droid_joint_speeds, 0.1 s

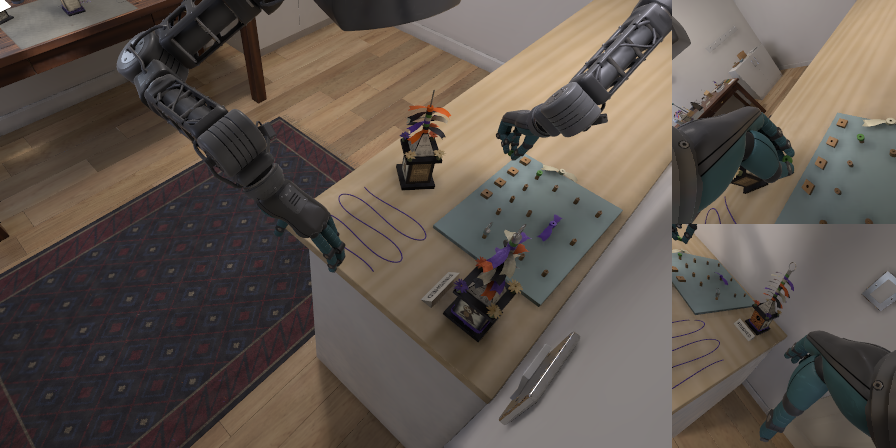R joints -24 56 23 122 76 -68 -26, 412 -385 1016, 1 0 -100, 78 63 0, 96, tips 15 -12 123, 21 106 124, 4 106 125, -13 107 122. L joints 85 37 -111 107 110 -89 -126, 333 158 956, -1 0 -100, 97 -22 -1, 6, tips 14 -34 124, 24 -55 126, 7 -56 125, -10 -41 64. Torso joints 451. Base. Camera 815 -533 1612, -55 28 -79, 43 90 1

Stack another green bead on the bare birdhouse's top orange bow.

[0.00, 0.00, 0.01, 0.01, 0.00, -0.01, 0.01, 0.00, 0.000, 0.000, 0.000, 0.000, 0.000, 0.000, 0.000, 0.000, 0.000, 0.000, 0.000, 0.000, 0.27, -0.36, 0.29, 0.24, 0.42, -0.10, 0.54, 1.00, 0.000, 0.000, 0.000, 0.000, 0.000, 0.000, 0.000, 0.000, 0.000, 0.000, 0.000, 0.000, -0.003, 0.000, 0.000, 0.00]
